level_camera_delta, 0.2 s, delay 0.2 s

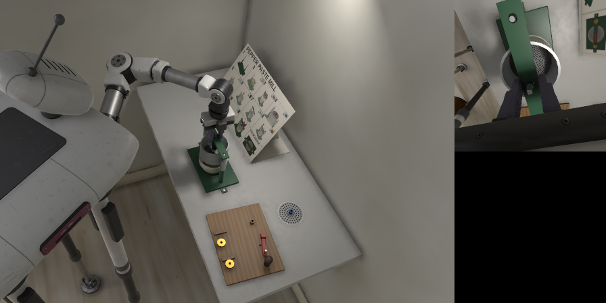R 58 1109 926, -1 100 0, 92 1 39, 26. Camera 1304, 7 79 61, 100 -9 0

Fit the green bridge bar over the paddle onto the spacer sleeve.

R500510500500500500474
